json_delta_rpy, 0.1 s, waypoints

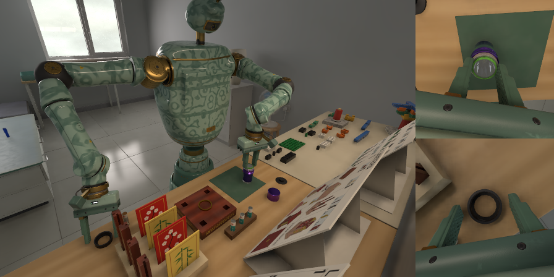R 332 -584 21, 37 -17 -91, -43 -90 -1, 67. L 436 -44 89, -2 -1 -100, -29 -96 1, 33. Base. Camera 824 -609 533, -67 59 -45, 66 76 1

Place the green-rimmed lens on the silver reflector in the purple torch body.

{"right": {"position": {"x": 1.9, "y": -1.0, "z": -3.4}, "rotation": {"roll": 0.5, "pitch": 0.2, "yaw": 0.0}}, "left": {"position": {"x": -0.4, "y": 0.1, "z": 0.3}, "rotation": {"roll": 0.1, "pitch": -0.8, "yaw": 0.0}, "grip": 0.00}, "base": {"forward": -0.4, "left": 0.1, "turn_left": 0.0}}
